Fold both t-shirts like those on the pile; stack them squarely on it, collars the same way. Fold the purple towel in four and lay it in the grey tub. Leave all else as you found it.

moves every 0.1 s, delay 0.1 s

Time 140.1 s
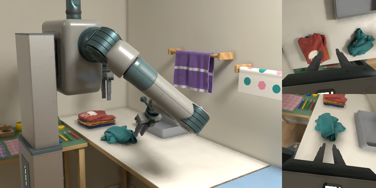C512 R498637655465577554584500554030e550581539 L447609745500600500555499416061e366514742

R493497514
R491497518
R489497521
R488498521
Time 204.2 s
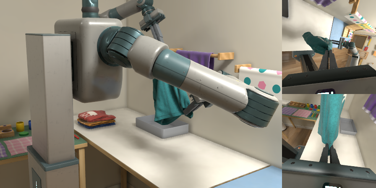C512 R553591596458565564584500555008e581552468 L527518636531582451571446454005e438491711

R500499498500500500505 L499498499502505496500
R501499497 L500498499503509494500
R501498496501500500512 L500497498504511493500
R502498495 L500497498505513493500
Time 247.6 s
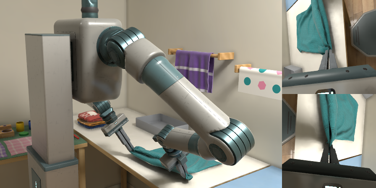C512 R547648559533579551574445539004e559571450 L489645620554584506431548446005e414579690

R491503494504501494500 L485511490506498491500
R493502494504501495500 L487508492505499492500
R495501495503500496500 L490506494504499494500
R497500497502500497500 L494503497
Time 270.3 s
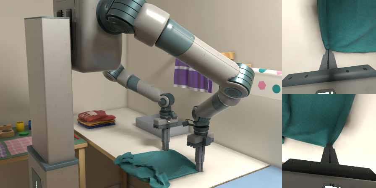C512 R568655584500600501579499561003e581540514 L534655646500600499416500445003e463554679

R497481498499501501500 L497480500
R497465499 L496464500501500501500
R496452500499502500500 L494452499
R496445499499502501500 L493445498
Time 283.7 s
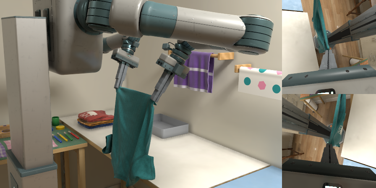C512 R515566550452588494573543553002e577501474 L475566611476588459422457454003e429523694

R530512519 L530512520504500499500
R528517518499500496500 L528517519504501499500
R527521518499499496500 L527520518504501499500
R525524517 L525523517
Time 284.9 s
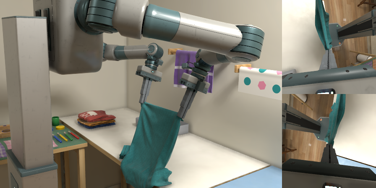C512 R543589569463592491577536553002e578508491 L504589630477593471421464451003e443528688

R523527516501500494500 L524527515505500497500
R524527516501500494500 L524527516505500497500
R524528515500500495500 L523527515505500497500
R523528515500500495500 L523528516505500497500
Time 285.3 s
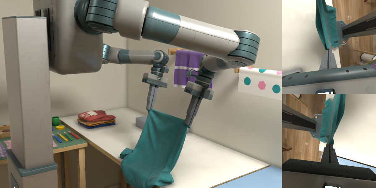C512 R552599575469595491579531553002e577512497 L513599636479595475420469449003e447531685

R523528515501500494500 L523528515505500497500
R523527516501500493500e496509521 L523528516505500497500
R523528515502500493500e496509521 L523528515505500496500e516505489
R523528515502500493500 L523528515506500495500
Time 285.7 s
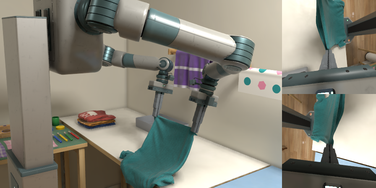C512 R560609580474596492581526553002e575516504 L521609641482596480419474448003e452533681

R523528515502500493500 L523528515506500495500
R523529515502500493500 L523528515506500495500
R523529515502500492500 L523529515506500496500
R523529515502500492500 L523529515506500495500
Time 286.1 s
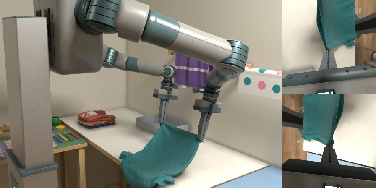C512 R569619586482598493582519554002e574520510 L529620647486598486418481446003e457536677

R523529515502500492500 L523528515507500495500
R523528515502500492500 L523528515507500494500
R522529515503500492500 L523528515506500494500
R523529515504500491500 L522529515506500493500
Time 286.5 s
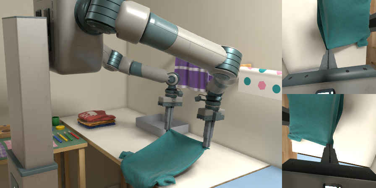C512 R577630591490599495583511554002e570525517 L538630652492599494417489445003e462539672

R522529515505500491500 L522530515506500492500
R522529515506500491500 L522529515507500491500
R522528514506500491500e488514517 L522528514506500491500
R518524512505500492500e488513515 L519524512505500492500
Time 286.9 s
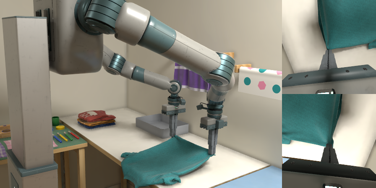C512 R585641596500600500584500555002e566531523 L546641658500600500416500445003e466543666

R514518510504500493500 L514518509504500493500
R508510505 L508510506
L503503502
hold
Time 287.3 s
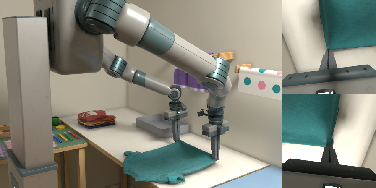C512 R590647600506600504583492554002e563535527 L551647661507600504417508445003e467546662

R499498499
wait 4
L499498499
hold
hold
hold
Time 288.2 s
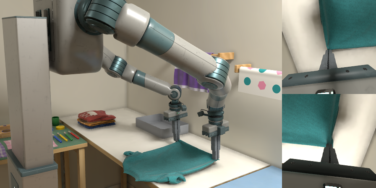C512 R590647599507600505584492554002e563535527 L551647661507600505417508445003e467546662

R500502500 L500502501
R502505501 L502506503500500501500
R503509502500500501500 L504509504
R504510502499500501500 L505510504500500501500
R504510502499500501500 L504510503500500501500
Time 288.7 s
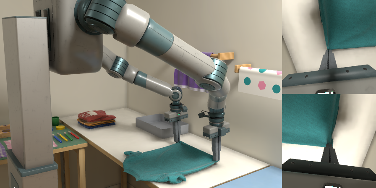C512 R591649600506600504584493554002e562536528 L552650662506600504417507445003e470546659

R504510501499500501500 L503510504499500502500
R504510501498500503500 L503510504498500503500
R503509500497500504500 L502509503497500504500
R501505500497500503500 L500505501498500504500
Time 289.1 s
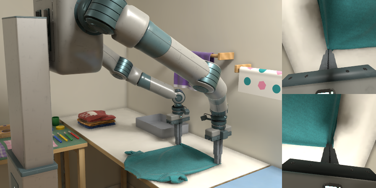C512 R593653601503600502584496555002e558540534 L554654663503600502416503445003e475547653

hold
hold
hold
hold
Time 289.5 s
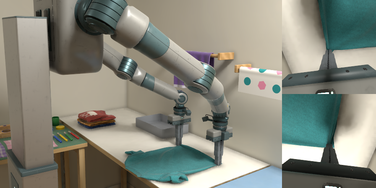C512 R594655601501600500584499555002e554541540 L554655664500600500416500445003e481546646

hold
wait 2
L497498499
hold
hold
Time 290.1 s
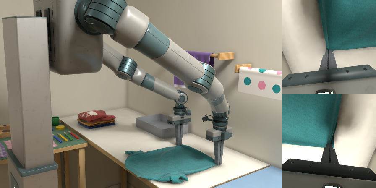C512 R594655601501600500584499555002e554541540 L554655664500600500416500445003e481546646

hold
R500499499500500501510 L499498500500500500510
R501499500500500501513
R502499501 L501497500
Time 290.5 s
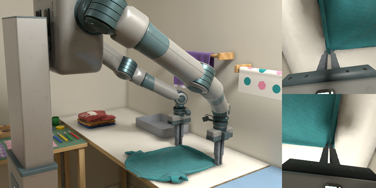C512 R594655601500600500584500555016e554541540 L554655664500600500416500445013e481546646

R502498501500500500507 L500498501500500499507
R502498501 L501497501
R503498501500500500508 L500498501500500500506
R503498501 L500497501
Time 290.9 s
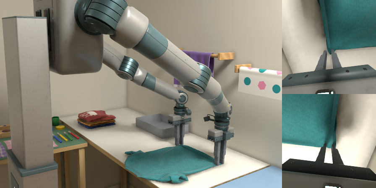C512 R595655602499600500584500555030e551542544 L555655665500600500416500445026e482545644

R502498501 L500498500
hold
R498498498
Le499500501
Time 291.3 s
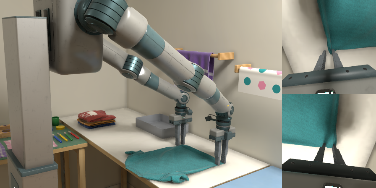C512 R597655603499600500584501555030e546542551 L556655665500600500416500445026e488543637

Le497501504
Le496502505
Re499501501 Le496502506
Re498500502 Le497501504
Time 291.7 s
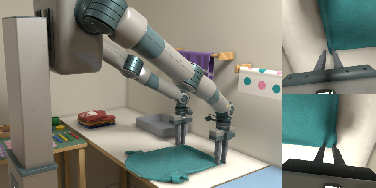C512 R597655603499600500584501555030e545542552 L556655665500600500416500445026e489543637

Le500499499
Re497500503 Le501499498
Le501499498
Re496501504 Le502499497
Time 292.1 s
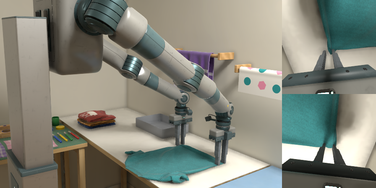C512 R597655603499600500584501555030e546542551 L556655665500600500416500445026e487543638

hold
hold
hold
R497490497 L497489499500500500504
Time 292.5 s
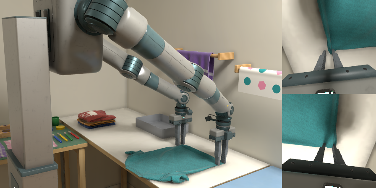C512 R597655603499600500584501555030e546542551 L556655665500600500416500445026e488543638

R498481497500499499504 L497481499500500500508
R498469494 L494469500
R495461492 L491461499
R489459484 L481459497
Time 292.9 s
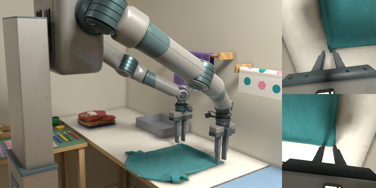C512 R597649602500600500583500555034e554539542 L556649665500600501416500445034e482543648

R480463477 L471464492
R472471471e526480452 L461472487
R468477468e521482456 L457478484499500500500
R466482467e516485460 L455482483
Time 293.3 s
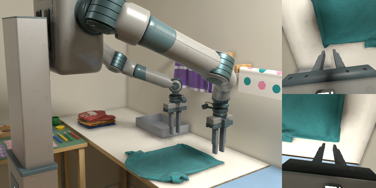C512 R590637595501600500583499555034e566530524 L546637663501600501416501445034e467540667

R466484468e512489463 L455485482
R465486468500500501500e510490466 L456486481
R464487468 L457487480
R464488468 L457488479
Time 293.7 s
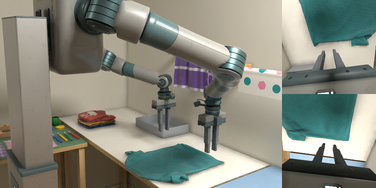C512 R579632584501600500583499555034e572525510 L531632657501600501416501445034e453539677

R463488469 L456489478
R462489469 L456489478
R461490469 L457490477
R461491470 L457491477
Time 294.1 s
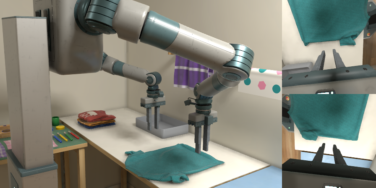C512 R566628573501600501583499555034e574523498 L516628650501600501416501445034e441539683

R462492470 L458493476
R466494475e500498483 L464495479
R473496480 L471497482
R483498487 L482498489
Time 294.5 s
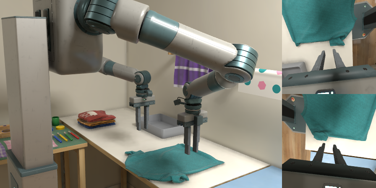C512 R554626564501600501583499555034e573523489 L502626642501600500416501445034e432540685

L491499494
hold
hold
hold
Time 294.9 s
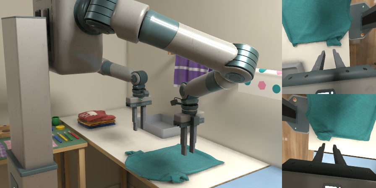C512 R551626561500600500583499555034e573523487 L499625640500600500416500445034e429540686

hold
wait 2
L500500500
hold
hold
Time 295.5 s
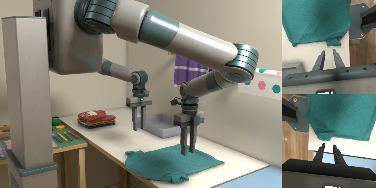C512 R551626561500600500583500555034e573523487 L499626640500600500416500445034e429540686

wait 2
B501503494
B504510482
B508519467
B512527453
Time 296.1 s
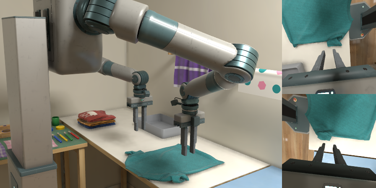C512 R551625560500600500584500554034e572523486 L501625640500600500415500447034e432540687

B515534441
B517539432
B519542426
B519542424
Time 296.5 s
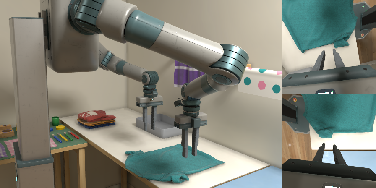C512 R551626554500600500592500540034e560523478 L515626641500600500408500461034e454540698

B519541425
B518539430
B516535438
B513528449
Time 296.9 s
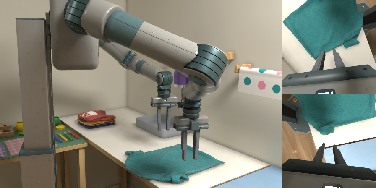C512 R550626546500600500598500519034e542523469 L533626639500600500402500482034e486540707

B509521463
B505513478
hold
hold
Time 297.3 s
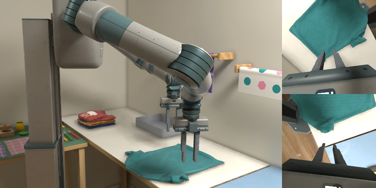C512 R549626542500600500600500508034e532523466 L543626636500600500400500493034e504540709

hold
hold
hold
hold
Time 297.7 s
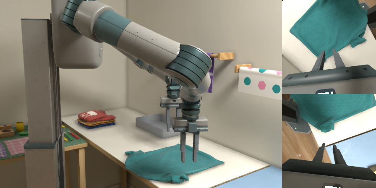C512 R548626541500600500600500508034e532523466 L542625635500600500400500493034e504540709

R499499501
hold
hold
hold
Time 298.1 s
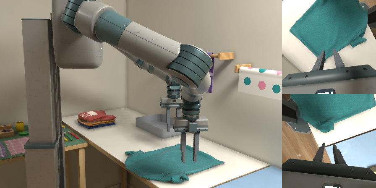C512 R549626542500600500600500508034e532523466 L542626636500600500400500493034e504540709

hold
R499498501500502500500 L501497499500496500500
R499496502500504500500 L502495497500492500500
R499494504500507500500 L505492494500486500500
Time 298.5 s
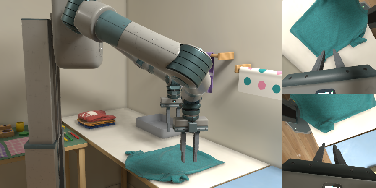C512 R549625542500600500600500507034e532523466 L543626635500600500400500492034e504540709

R498493504500510500500 L507490492500481500500
R498493505500511500500 L510489490500478500500
R498493505500512500500 L510489490500478500497
R498492506500511500500 L511489490500478500500
